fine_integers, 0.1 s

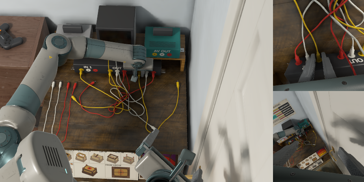R 304 -222 677, 66 30 -69, 5 -93 -36, 128. L 779 315 36, 26 20 -94, -62 78 0, 20. Base. Camera -41 -419 1527, 41 38 -83, 66 -75 -1
30438,-22235,67658,-25958,1219,-9986,12800,77875,31521,3644,-9285,26624,1555,2008,0,0,0

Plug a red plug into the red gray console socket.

30481,-22222,67650,-25961,1218,-9988,12800,77735,31401,4173,-9299,26601,1578,2608,0,0,0
